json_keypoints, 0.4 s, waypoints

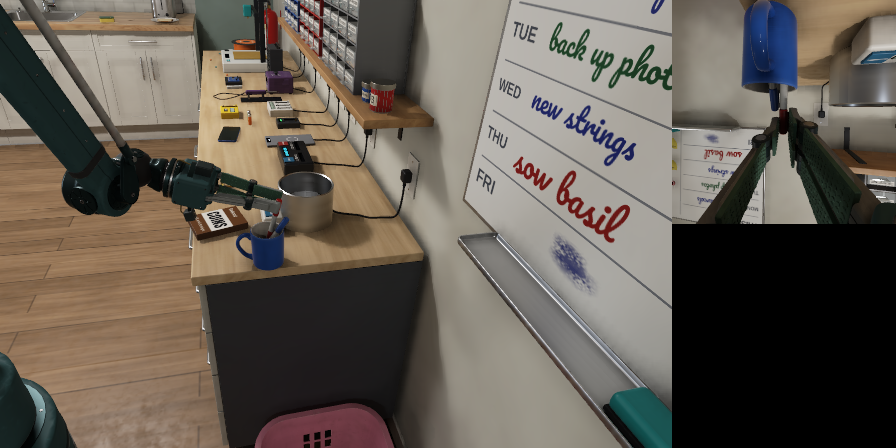R 666 -100 157, 56 -78 -28, 81 58 0, 15. Camera -28 -674 676, 73 42 -54, 52 -85 5
{"arm": {"points": [598.4, -6.3, 190.3, 651.2, -110.3, 156.9, 679.8, -89.8, 157.0]}}

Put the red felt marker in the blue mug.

{"arm": {"points": [598.2, -4.0, 172.3, 655.7, -103.5, 136.3, 672.1, -92.0, 136.3]}}
